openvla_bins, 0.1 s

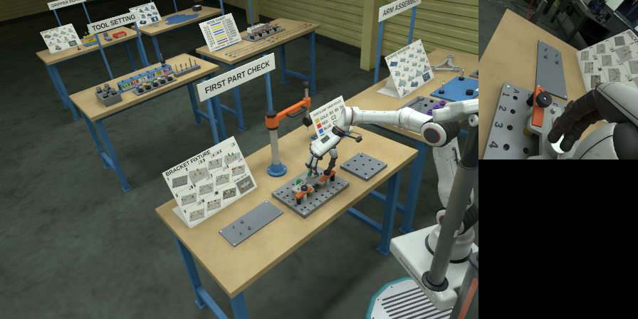R 404 52 1710, 9 81 58, -96 22 -15, 49, tips 21 31 176, 34 101 178, 9 101 178, -14 57 94, -31 55 84. Base. Camera 1211, -14 -81 -57

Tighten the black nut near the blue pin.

133 127 132 127 116 119 91 128 128 128 128 128 128 128 128 128 128 128 128 128 128 128 128 128 128
